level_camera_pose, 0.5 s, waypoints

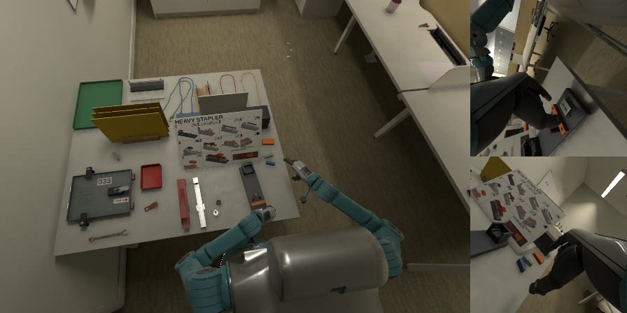R 305 973 391, -20 91 37, -44 -42 79, 56, tips 15 -2 125, 15 96 125, 6 43 74. L 177 1045 211, -11 90 42, -96 0 -27, 23, tips 15 -20 124, 15 -73 126, 6 -43 74. Base. Camera 1966, 4 91 42, 100 -5 0
R576743348480591537456458579056t500500500i500500500m500500500 L544761303489590542404500473023t500500500i500500500m500500500 B500500500

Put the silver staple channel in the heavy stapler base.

Rt500501500m500500499 L544761303489590542404500473094t500532499i506468499m496446551
